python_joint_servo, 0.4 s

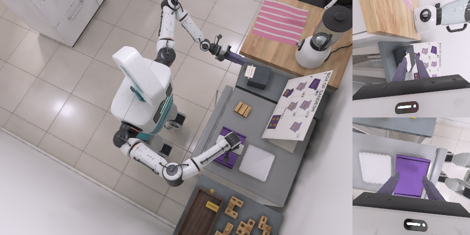R joints 107 14 -106 75 109 -83 -29, 520 -57 986, 0 0 -100, -100 5 0, 80. L joints 71 113 -112 127 -55 -27 46, 427 492 961, 95 7 -30, 30 2 95, 30. Torso joints 367. Base. Camera 480 -330 2388, -20 23 -95, 91 40 -9
right.servo_j([1.866, 0.247, -1.859, 1.312, 1.903, -1.447, -0.515])
right.gripper.move(0.080)
left.servo_j([1.236, 1.974, -1.951, 2.218, -0.964, -0.475, 0.801])
left.gripper.move(0.030)
torso.move(0.367)
base.move(0.000, 0.000, 0.000)

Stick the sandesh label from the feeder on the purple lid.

right.servo_j([1.865, 0.246, -1.859, 1.310, 1.904, -1.448, -0.514])
left.servo_j([1.260, 1.965, -1.991, 2.197, -1.025, -0.492, 0.845])
